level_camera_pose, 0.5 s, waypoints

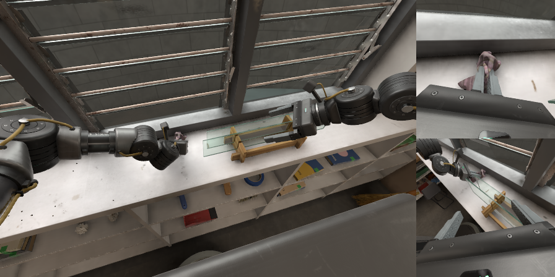R 201 405 381, -74 62 26, 33 0 94, 110. L -130 593 460, 4 65 76, 100 0 -6, 8. Base. Camera 614, 0 78 63, 100 0 0
R550601345426562526533500594110 L467648365504565576600500494008 B500500500

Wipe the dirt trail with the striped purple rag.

L473649347517570569597500476005
